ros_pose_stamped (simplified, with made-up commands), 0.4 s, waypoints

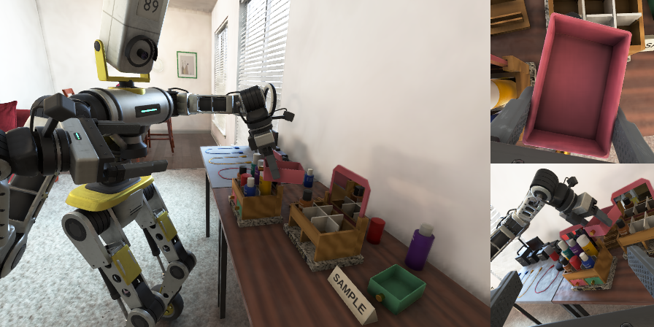R 308 -278 351, 47 88 -10, 79 -47 -39, 110. L 516 9 235, 36 9 -93, 24 -97 0, 72. Base. Camera 596 -639 473, -24 91 -33, 96 27 5
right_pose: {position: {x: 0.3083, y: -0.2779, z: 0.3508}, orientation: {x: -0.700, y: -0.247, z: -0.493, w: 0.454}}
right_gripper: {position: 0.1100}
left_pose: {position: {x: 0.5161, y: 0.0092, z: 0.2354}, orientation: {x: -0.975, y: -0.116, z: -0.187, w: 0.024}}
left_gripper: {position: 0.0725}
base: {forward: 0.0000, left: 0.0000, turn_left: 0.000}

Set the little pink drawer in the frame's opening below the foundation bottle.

right_pose: {position: {x: 0.3081, y: -0.2777, z: 0.3508}, orientation: {x: -0.700, y: -0.247, z: -0.493, w: 0.454}}
left_pose: {position: {x: 0.5156, y: -0.0129, z: 0.0795}, orientation: {x: -0.963, y: -0.194, z: -0.184, w: 0.035}}
left_gripper: {position: 0.0657}
base: {forward: 0.0001, left: 0.0000, turn_left: 0.000}
